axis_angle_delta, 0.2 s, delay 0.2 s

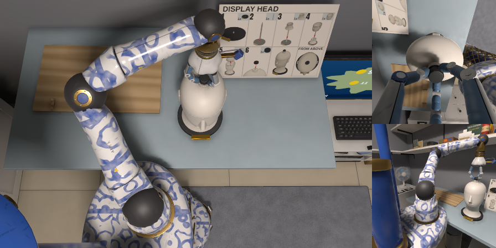R 436 -166 323, 0 0 -100, -91 41 0, 26, tips 0 -18 145, 25 6 146, -13 14 146. Base. Camera -29 -116 1213, 33 0 -94, 1 -100 0

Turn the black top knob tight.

position: -0.1 0.0 0.2; rotation: 0.04 -0.26 -0.97 0.4; gripper: 3.1; thumb: 0.0 -0.3 0.0; index: 0.2 0.0 0.0; middle: -0.2 0.2 0.0
base: 0.0 0.0 0.0
